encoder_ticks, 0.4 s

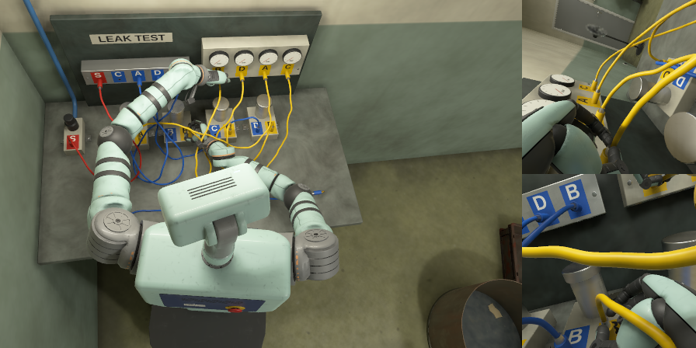R joints 48 11 -63 70 0 -30 139, 528 143 74, 14 87 -48, 99 -16 0, 6, tips 15 26 91, 15 53 92, 5 36 62. L joints 68 29 -49 60 96 -50 -41, 658 38 205, 47 -9 -88, -20 96 -20, 0, tips 16 -29 90, 16 -44 92, 5 -38 53. Torso joints 338. Base. Camera -197 18 1340, 42 -11 -90, 4 -99 14
2594,2172,1326,2848,2050,1704,3624,6,15,26,91,15,53,92,5,36,62,2827,2378,1491,2732,3139,1475,1584,0,16,-29,90,16,-44,92,5,-38,53,338,0,0,2048

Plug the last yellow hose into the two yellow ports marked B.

2598,2174,1326,2844,2053,1708,3622,3,15,24,91,15,45,92,5,37,62,2829,2371,1495,2712,3148,1473,1566,0,17,-42,83,19,-30,83,5,-37,53,338,0,0,2048
